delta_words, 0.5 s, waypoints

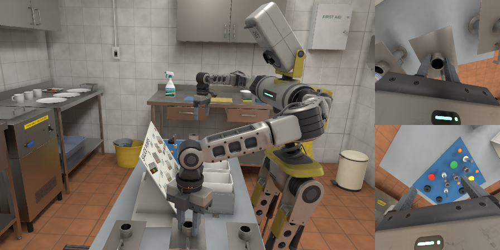R 87 375 1446, 0 100 0, -55 0 -84, 110. L 13 463 602, 0 100 0, 85 0 -53, 33. Base. Camera 607, 1 29 96, 100 -2 0

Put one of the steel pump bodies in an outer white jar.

R away 1 tipaway 0 L right 25 up 69 away 118 ccw 37 close 10 B500500500
